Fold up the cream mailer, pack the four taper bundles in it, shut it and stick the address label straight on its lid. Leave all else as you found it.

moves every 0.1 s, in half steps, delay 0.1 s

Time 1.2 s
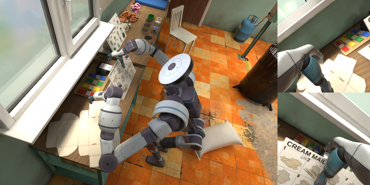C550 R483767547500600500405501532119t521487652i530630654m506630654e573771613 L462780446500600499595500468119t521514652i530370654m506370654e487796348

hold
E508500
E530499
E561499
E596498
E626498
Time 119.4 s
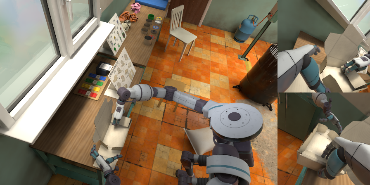C550 R498820436500600500464501407047t520517653i530583655m505587655e605793499 L484815371526542587596500471119t520543632i530341633m506344634e571776234

Rt501509499 Lt501501498
hold
L503502505
L510508522500498500500
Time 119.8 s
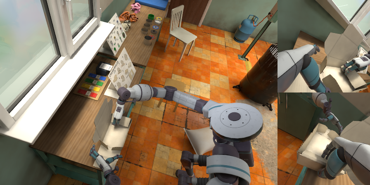C550 R498820436500600500464501407047t521518653i530583655m505587655e605793499 L484815371526542587596500471119t521544630i530340631m506340632e571776234

L518514538
L522518547500496500500
L521518543
L516514534
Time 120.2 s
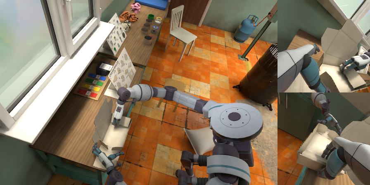C550 R498820436500600500464500407047t521518653i530583655m505587655e605793499 L487818379524542587596500473119t521544630i530340631m506340632e568775237

L510510526
L506508522
L505508520
L506506522
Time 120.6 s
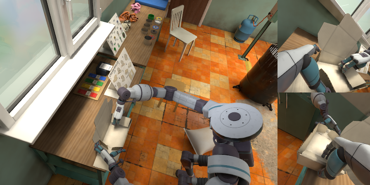C550 R498820436500600500464501407047t521518653i530583655m505587655e605793499 L489820384524542588596500473119t521544630i530340631m506340632e566774239

L507508519
L503504512
hold
hold
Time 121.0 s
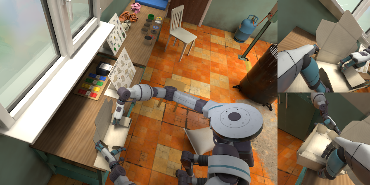C550 R498820436500600500464501407047t521517653i530582654m505586655e605793499 L490820387524542587596500473119t521545629i530340630m506340632e564774241

Lt501497502i500503503m500502502
L500502504t501493505i500507506m500506505
Lt500491510i500501501m500509509
Lt500488511m500511509
Lt500493507m500511509
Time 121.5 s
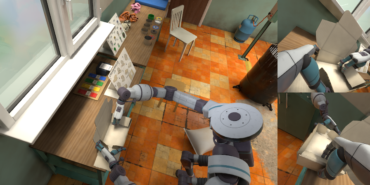C550 R498820436500600501464501407047t520516653i530581654m505586654e605793499 L490820387525542587596500473119t521542634i529342633m506347639e564774241

Lt501497501i500502502m500500499
Lt501496501i500504503m500499498
L502504504500498500500t500494503i500505503
Rt503510499i500499499 Lm500501500
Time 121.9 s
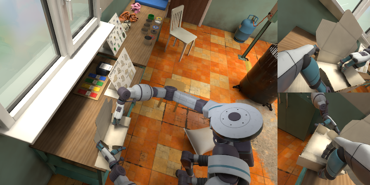C550 R498820436500600501464501407047t520516653i530581654m505586654e605793499 L490820387525542587596500473119t521540635i529344634m506349640e564773241

Lt500494503i500502501
hold
hold
hold
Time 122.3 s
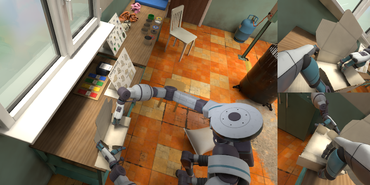C550 R498820436500600501464501407047t520516653i530581654m505585654e605793499 L490820387525542587596500473119t521538635i530345634m506349640e564774241

L500504504
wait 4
Rt500501500i500503500m500503500
Rt501500500m500503499
Rt500501500i499503500
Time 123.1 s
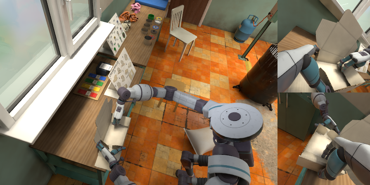C550 R498820436500600501464501407050t520515653i530583654m505587654e605793499 L490820387525542587596500473119t521538635i529345634m506349640e564773241

Ri499503500m500503500
hold
Rt501503500i500503500
Ri501503500
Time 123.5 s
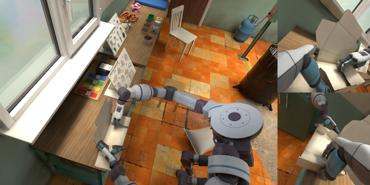C550 R498820436500600500464500407055t519513653i529586654m505590654e605793499 L490820387525542587596499473119t521538635i529345634m506349640e564773241

Ri501501500
Rm500500501
hold
Rm500499501
hold
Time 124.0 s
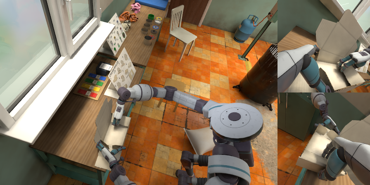C550 R498820436500600500464500407056t519513653i530588654m505590655e605793499 L490820387525542587596499473119t521538635i529345634m506349640e564773241

Rm500499500 Lt501496503
Rm500500499
Rm500501499
Rm500502499
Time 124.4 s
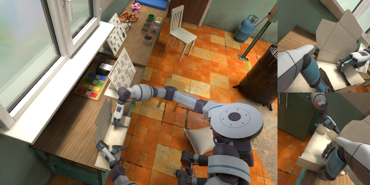C550 R498820436500600500464500407055t519513653i530588654m505590654e605793499 L490821387525542587596499473119t522538636i529345634m506349640e564773241

hold
hold
Rm500500501
Rm500498501
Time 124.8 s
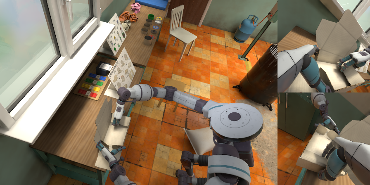C550 R498820436500600500464500407056t519513653i530588654m505591654e605793499 L490821387525542587596499473119t522538636i529345634m506349640e564773241

hold
Rm501497500
hold
hold
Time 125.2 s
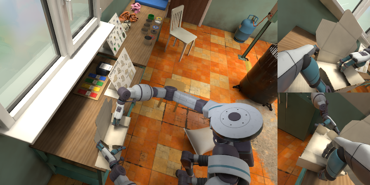C550 R498820436500600500464500407055t519513653i530588654m506589654e605793499 L490821387525542587596499473119t522538636i529345634m506349640e564773241

Rm499499500 Lt499496502
Rm499501499
Rm498502499
Li500501501
hold
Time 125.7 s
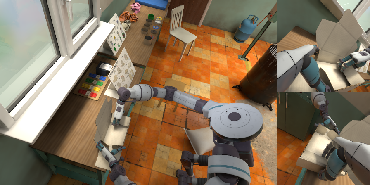C550 R498820436500600500464500407056t519513653i530588654m504591654e605793499 L490820387525542587596499473119t522538635i529344634m506349640e564773241

hold
Li503505506m500505506
Li505505506m501505506
Li504505505m501505506
Rm502499501 Lm501506505
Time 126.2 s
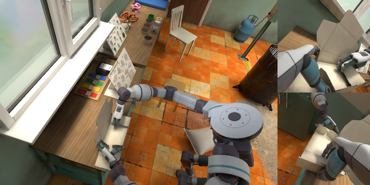C550 R498821436500600500464500407057t519512653i530588654m504591654e605793499 L490821387524542588596499474119t522537636i533346638m506352645e564773241

Rm502497501 Li501503501m500506505
Lt500497502i500503501m499506505
Rm501498500
hold
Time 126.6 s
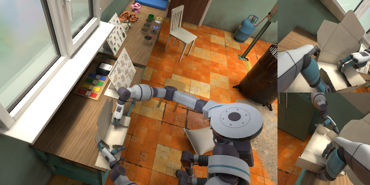C550 R498820436500600500464500407057t519512653i530588654m506589655e605793499 L490821387524542588597500474119t522537636i532348638m506354650e564772241

Rm500500499
Rm499501499
Rm498502499
Rm498502500
hold
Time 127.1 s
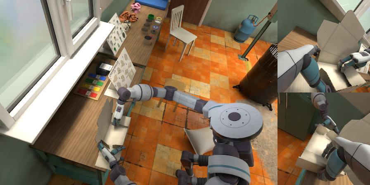C550 R498821436500600500464500407057t519512653i530588654m505591654e605793499 L490821387524542588597500474119t522537636i532348638m506354650e564772241

Rm500500501 Li499505505m500512505
Rm501499501 Lm500513505
Rm502498501
Rm502497500 Lt501496503m500506502
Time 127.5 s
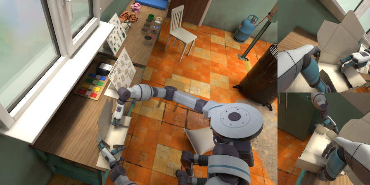C550 R498820436500600500464500407058t519511653i530588654m505591655e605793499 L490821387523542588597500474119t521537636i531351642m505360653e564772241

Lm500505501
Rm500498499
Rm499499499 Lt500497502
Rm498501499
Rm498502499
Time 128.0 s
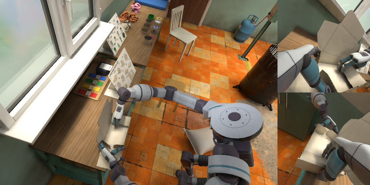C550 R498821436500600500464500407058t519510653i530588654m505589654e605793499 L490821387523542588597500474119t521537636i531351642m505360653e564772241

hold
hold
hold
Rt502504501i500501501m502500501
Ri500498501m502497501
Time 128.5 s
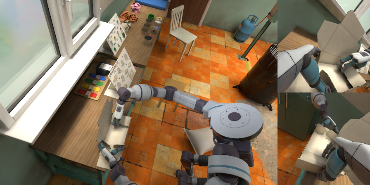C550 R498820436500600500464500407059t519510653i530588654m505591653e605793499 L490821387523542588597500474119t521537636i531351642m505360653e564772241

R500502500
R501502502t502504500i500496500m500501500
R502502504t502503500i500495500m500502500
R500502504i500495500
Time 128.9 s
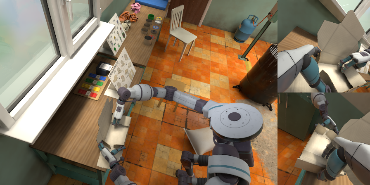C550 R499820436500600500464500407058t520510653i530585655m506591654e605793499 L490821387524542588597500474119t521537636i531351643m505360653e564772241

R500502504t502510500i500497499m500497500
R500500504t502522498i500492497m500493498 Li500502501
R502500504t502533495i500486495m500490497 Li500503502m500505501
R502500504t502533495i500485496m500492498 Lm500507502
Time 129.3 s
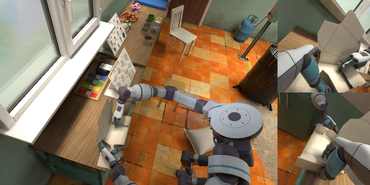C550 R499821438500600501464500407041t520519653i530576652m506584652e606793499 L490821387524542588596500474119t521537636i531352643m505362653e564773241

Rt503531494i500486496m500491499 Lm500508502
R499498498t504527494i499488497m500492499 Li500503502
R501498497t505525494i499490498m500492499 L502502508t502494504m501505502
R501496497t505524494i500491498m500493499
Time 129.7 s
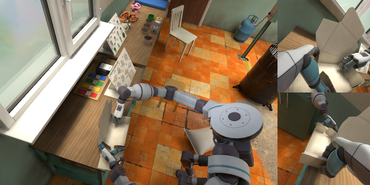C550 R499821439500600501464501407015t519533651i529563650m506574651e607793500 L490821386524542587596500473119t520540634i530352644m505365654e564773241

R501496497t505524493i500492498m500494499
R501496497t505525493i500491498m500494500
Rt505525493i500492498m500494500
Rt505525493i500491498m500495500
